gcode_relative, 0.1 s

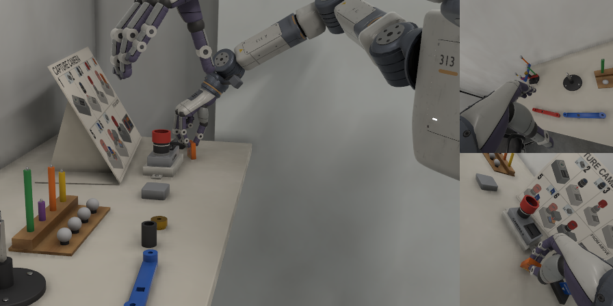R 292 -734 46, -1 0 -100, 100 -7 -1, 7, tips 15 36 124, 24 58 125, 6 58 125, -10 40 63, -21 39 57. L 624 -38 346, 0 0 -100, -100 0 0, 96, tips 15 12 123, 21 -106 124, 4 -106 125, -13 -107 122, -28 -104 102. Camera 889 675 447, -43 -86 -27, -90 44 4

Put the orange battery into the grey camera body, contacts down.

T1 G91 G1 X0.2 Y0.3 Z5.2 A0.0 B0.0 C0.0 S0.0
T1 M100 (little) -0.2 0.1 -1.1
